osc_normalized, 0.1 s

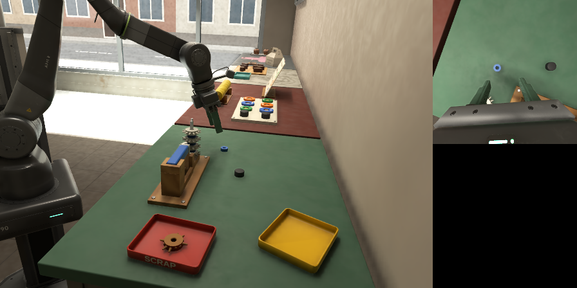R 236 541 954, 8 30 -95, 96 -27 0, 63. Base. Camera 1022 42 1277, -78 50 -38, 53 85 4

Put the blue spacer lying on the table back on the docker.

[-0.025, 0.082, -0.089, 0.010, -0.003, 0.054, -0.15, 0.000, 0.000, 0.000]
